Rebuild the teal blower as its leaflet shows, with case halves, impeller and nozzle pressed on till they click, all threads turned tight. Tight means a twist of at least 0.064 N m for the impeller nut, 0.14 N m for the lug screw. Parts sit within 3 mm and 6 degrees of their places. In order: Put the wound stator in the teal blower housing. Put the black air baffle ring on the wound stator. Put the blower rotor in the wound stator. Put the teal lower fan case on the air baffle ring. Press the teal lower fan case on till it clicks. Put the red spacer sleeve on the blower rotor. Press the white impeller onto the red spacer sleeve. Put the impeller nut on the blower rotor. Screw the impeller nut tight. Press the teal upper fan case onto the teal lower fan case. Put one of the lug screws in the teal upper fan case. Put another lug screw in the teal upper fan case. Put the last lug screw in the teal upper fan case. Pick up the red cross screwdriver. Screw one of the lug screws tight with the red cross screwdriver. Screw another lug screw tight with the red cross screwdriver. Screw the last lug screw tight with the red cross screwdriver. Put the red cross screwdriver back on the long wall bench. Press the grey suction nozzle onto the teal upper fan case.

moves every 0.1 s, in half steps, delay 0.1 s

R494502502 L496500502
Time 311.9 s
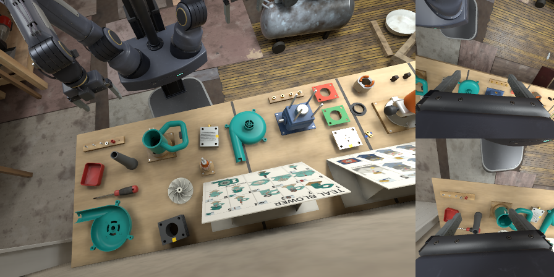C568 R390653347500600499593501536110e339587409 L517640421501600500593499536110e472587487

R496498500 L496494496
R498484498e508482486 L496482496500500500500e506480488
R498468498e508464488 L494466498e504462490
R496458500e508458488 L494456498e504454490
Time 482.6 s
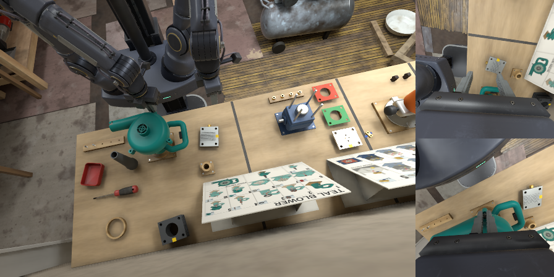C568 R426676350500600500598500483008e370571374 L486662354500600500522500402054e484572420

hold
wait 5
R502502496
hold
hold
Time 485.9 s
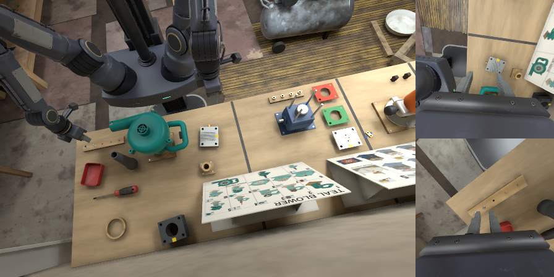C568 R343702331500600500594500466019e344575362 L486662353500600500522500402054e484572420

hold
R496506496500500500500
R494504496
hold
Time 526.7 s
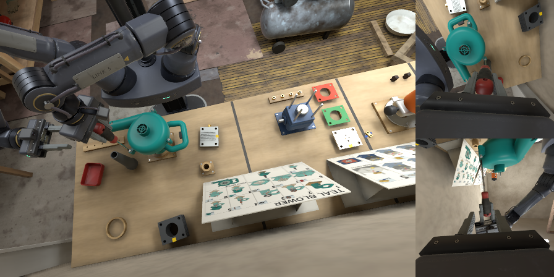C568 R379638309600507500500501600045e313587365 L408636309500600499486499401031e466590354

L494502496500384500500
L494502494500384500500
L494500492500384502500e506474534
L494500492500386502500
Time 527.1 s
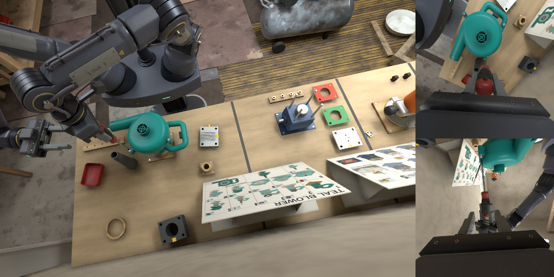C568 R379638309600507500500501600045e313587365 L407636309500600500568499427031e462587358

L496500492500386500500
L496500494500382500500
L496502494500384500500
L498502492500384502500
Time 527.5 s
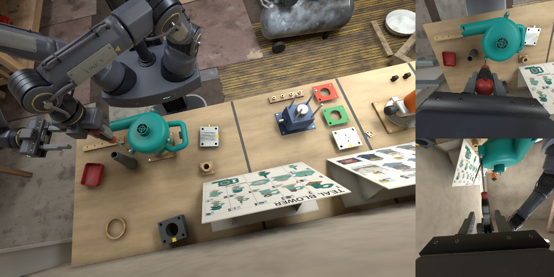C568 R379638309600507500500501600045e313588365 L407636309500600499600500504031e459585361

L500502492500382502500
L500500492500384500500
L498500494500384500500e504476534
L500502494500382500500
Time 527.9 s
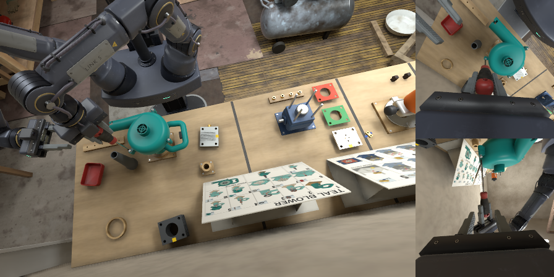C568 R379638309600507500500501600045e313588365 L408636308500600499560500580031e455582364

L502502494500386500500
L500500496500384500500
L500500496500384500500
L500502496500388500500
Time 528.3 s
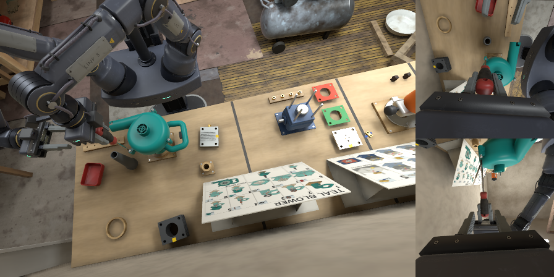C568 R379638309600507500500501600045e313587365 L408636308500600500477500597031e452581367

L500502496500418500500
L498502496500450500500
L498510496500476500500
L498518496500492500500
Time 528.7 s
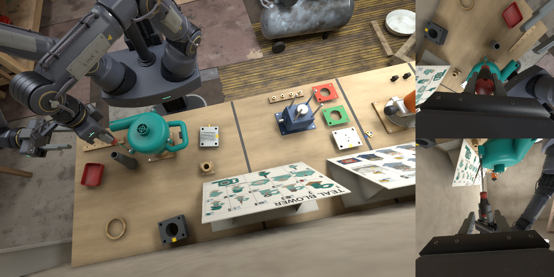C568 R379638309600507500500501600045e313587365 L408637308500600500430500571031e449580369

L498514496
hold
hold
L496504494500550500500
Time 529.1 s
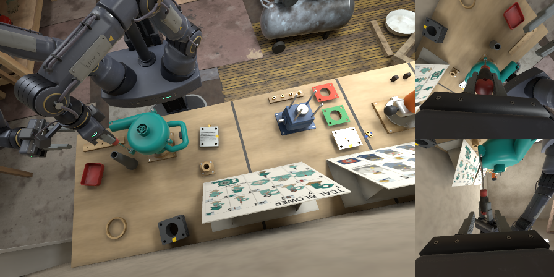C568 R379638309600507500500501600045e313587365 L409638308500600500429500570031e449580369

L494504494500600500500
L494504494500620500500e540492508
L494504494500620500500
L494504496500620500500
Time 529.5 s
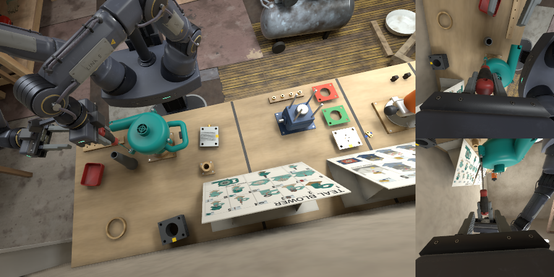C568 R379638309600507500500501600045e313588365 L408638308500600500490500600031e452581367

L492504496500620500500
L494504498500618500500
L494504498500620500500
L496504498500620500500
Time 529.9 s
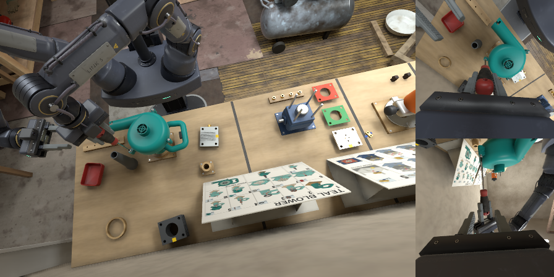C568 R379638309600507500500501600045e313588365 L407638308500600499572500570031e455583364

L496504498500620500500e540496506
L496504498500620500500
L498504498500620498500
L498504498500620498500
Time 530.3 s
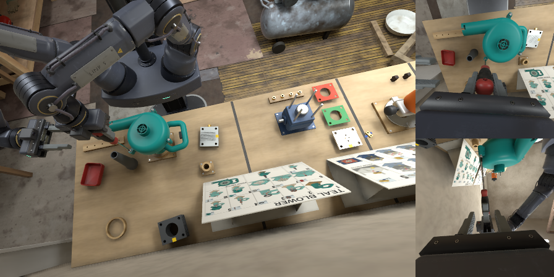C568 R379638309600507500500501600045e313588365 L407638309500600500599500488031e460585360

L498504498500624498500
L500504498500622500500
L502504498500620500500
L500504496500620498500e538500504
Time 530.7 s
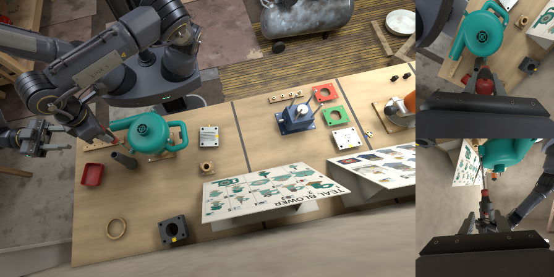C568 R379638309600507500500501600045e313588365 L408639309500600500553500415031e463587358

L500504496500620498500
L502504494500620498500
L502504494500620500500
L502504494500620498500
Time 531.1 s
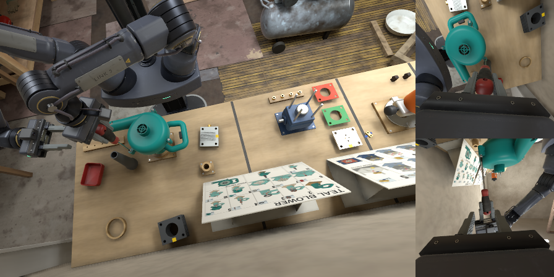C568 R379638309600507500500501600045e313588365 L408639310500600500466500406031e467591354

L500504492500618498500e530506500
L500504492500620498500e532508498
L500504492500620500500e530506500
L500504490500620500500e528506500
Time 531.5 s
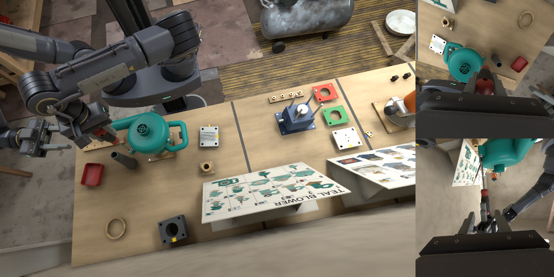C568 R379638309600507500500501600045e313587365 L409639309500600500406500467031e469595350

L498504490500622500500e524508498
L496504492500622500500e524508498
L496504492498614500500e522506500
L496504492500570500500
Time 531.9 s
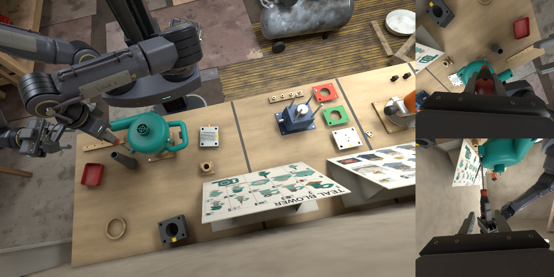C568 R379638309600507500500501600045e313588365 L409639308500600500415500553031e470600346

hold
hold
hold
L498494496
L498486496498490500500
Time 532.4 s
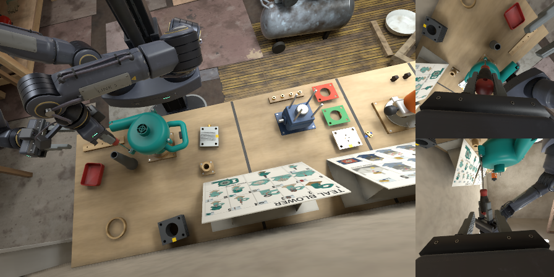C568 R379638309600507500500501600045e313588365 L409639308500600500428500569031e470602344

L498488496498448500500
L498496498500406500500
L498500500500388500500
L498500500500386500500e516464532
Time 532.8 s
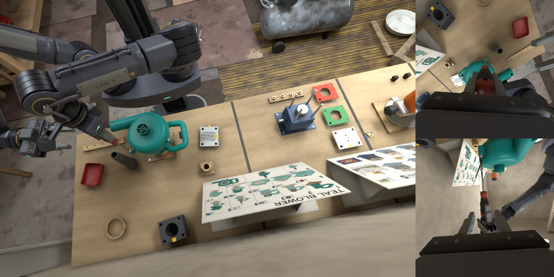C568 R379638309600507500500501600045e313588365 L409637308500600499407500538031e469599347

L496500498500382502500
L496500498500382502500
L496502498500382500500
L496502498502382500500
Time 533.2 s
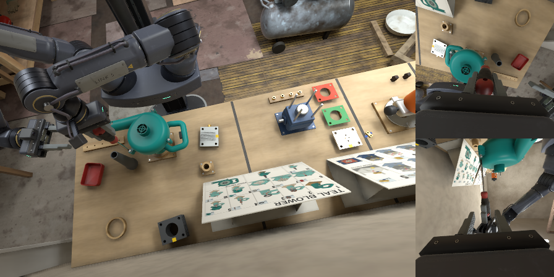C568 R379638309600507500500501600045e313587365 L409636309500600499411499454031e469594351

L494500498500382502500e508468536
L494500496500382500500
L494502496500382500500
L494502496500382502500
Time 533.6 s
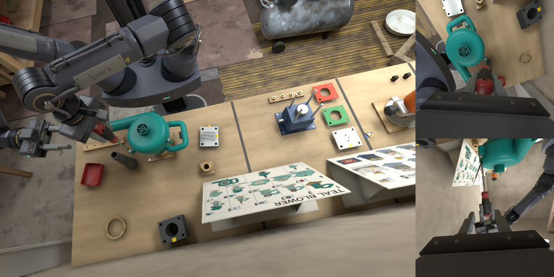C568 R379638309600507500500501600045e313588365 L408637310500600499479499402031e466591354

L494500494500384502500
L494500494500382500500
L494500494502384500500e504472534
L494500494500382502500
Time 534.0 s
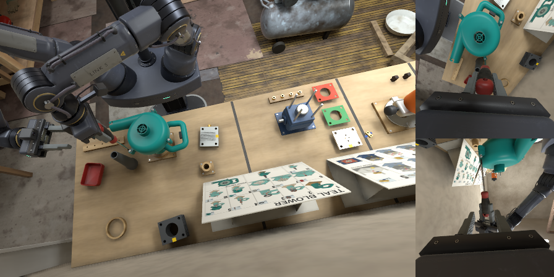C568 R379638309600507500500501600045e313588365 L407637309500600499561499421031e463587358

L496502492500384500500
L498502492500382500500
L498500492500384502500
L498500492500382502500
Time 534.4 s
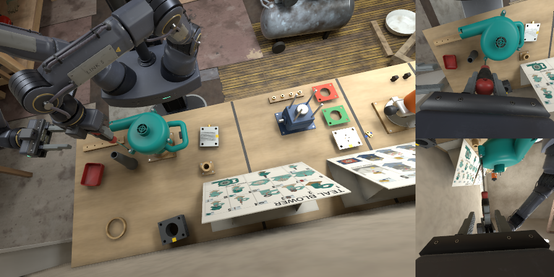C568 R379638309600507500500501600045e313587365 L407637309500600499600500497031e459584361

L498500492500382500500
L498502494500382500500e504478536
L500502494500384500500
L502502494500382500500
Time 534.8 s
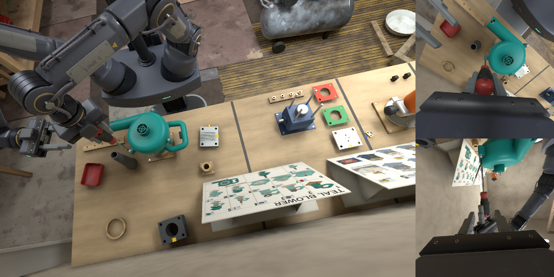C568 R379638309600507500500501600045e313587365 L407637308500600499566500575031e456583364

L500500494500382502500
L500500496500384502500
L500500496500384500500
L500502498500388500500
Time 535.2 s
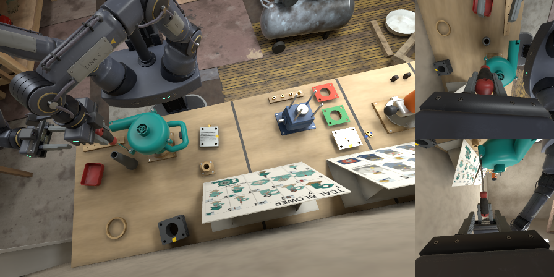C568 R379638309600507500500501600045e313588365 L408636308500600499483500599031e452581367

L498502496500416500500
L498502496500448500500
L498512496500476500500
L498518496
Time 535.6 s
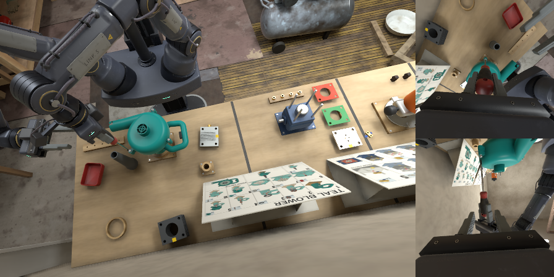C568 R379638309600507500500501600045e313588365 L408637308500600499428500570031e449580369

L498514496
hold
hold
L496504492500548498500
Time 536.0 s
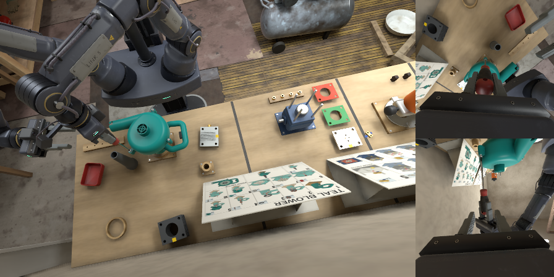C568 R379638309600507500500501600045e313588365 L409639308500600499426500567031e449580369

L494504492500594498500e536490510
L494504492500612500500
L494504494500614500500
L494504496500616500500
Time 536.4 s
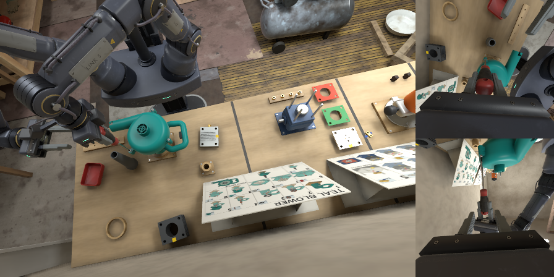C568 R379638309600507500500501600045e313588365 L408639308500600500471500596031e452581367

L494504496500614500500
L494504496500614500500
L494504496500614500500
L496504496500612500500
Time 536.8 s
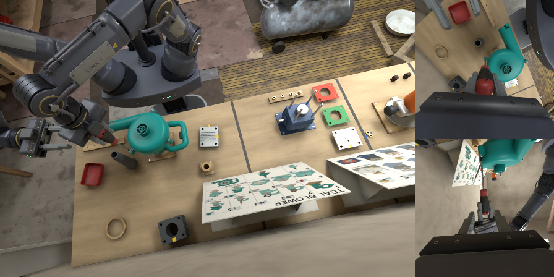C568 R379638309600507500500501600045e313588365 L407639308500600500553500585031e455582364

L496504498500616500500e540494508
L496504498500614500500
L496504498500614500500
L498504498500614500500
